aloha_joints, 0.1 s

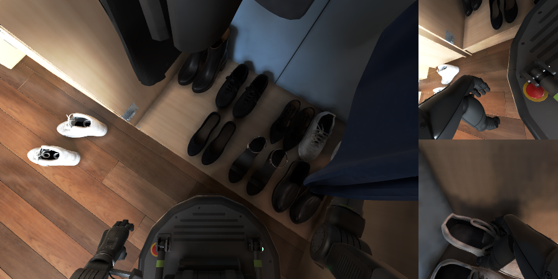R joints 28 12 28 82 -24 -65 115, 464 -581 181, 49 -17 -86, -54 -83 -14, 68, tips 15 8 124, 21 91 126, 4 92 125, -12 93 122, -28 97 106. L joints -40 12 4 122 -1 -34 8, 112 287 170, -33 12 -94, -94 1 33, 63, tips 15 -8 124, 21 -86 125, 4 -86 125, -13 -86 122, -27 -88 110. Torso joints 7. Base. Head 0 46. Camera 311 -3 870, 23 0 -97, 0 -100 0
[-0.703, 0.210, 0.068, 2.123, -0.021, -0.595, 0.146, 0.66, 0.015, -0.008, 0.124, 0.021, -0.086, 0.125, 0.004, -0.086, 0.125, -0.013, -0.086, 0.122, -0.027, -0.088, 0.110, 0.491, 0.212, 0.494, 1.427, -0.414, -1.133, 2.014, 0.71, 0.015, 0.008, 0.124, 0.021, 0.091, 0.126, 0.004, 0.092, 0.125, -0.012, 0.093, 0.122, -0.028, 0.097, 0.106, 0.007, 0.000, 0.000, 0.000, -0.002, 0.804]

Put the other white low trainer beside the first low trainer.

[-0.702, 0.213, 0.068, 2.122, -0.018, -0.595, 0.146, 0.66, 0.015, -0.008, 0.124, 0.021, -0.086, 0.125, 0.004, -0.085, 0.125, -0.013, -0.086, 0.122, -0.028, -0.090, 0.109, 0.491, 0.211, 0.493, 1.431, -0.416, -1.138, 2.014, 0.55, 0.016, 0.049, 0.115, 0.021, 0.065, 0.124, 0.005, 0.081, 0.124, -0.012, 0.087, 0.122, -0.028, 0.098, 0.106, 0.007, -0.004, -0.005, -0.004, -0.002, 0.803]
